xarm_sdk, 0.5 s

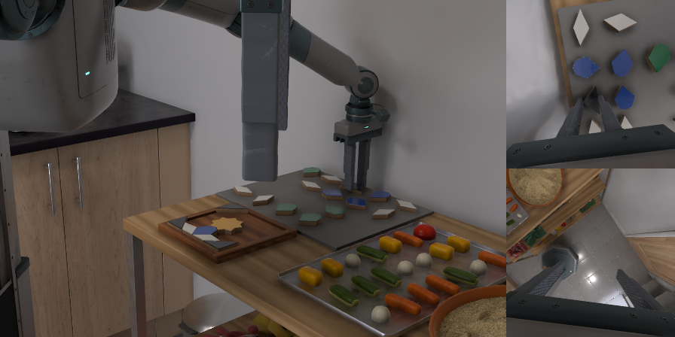R 405 -445 1332, 0 0 -100, 0 -100 0, 128. L 543 714 889, 0 1 -100, -69 -73 -1, 36. Base. Camera 445 -994 1487, -9 94 -32, 100 10 1
right.set_servo_cartesian([404.6, -445.4, 1331.5, -179.9, 0.1, 0.0])
right.set_gripper_position(850)
left.set_servo_cartesian([543.2, 714.2, 889.0, -179.7, 0.1, -43.5])
left.set_gripper_position(239)
base.move(0.0, 0.0, 0.0)

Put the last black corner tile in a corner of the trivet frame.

right.set_servo_cartesian([404.6, -445.4, 1331.6, -179.9, 0.1, 0.0])
left.set_servo_cartesian([512.0, 662.3, 923.1, -180.0, 0.0, -51.7])
left.set_gripper_position(214)
base.move(-0.1, 0.0, 0.0)
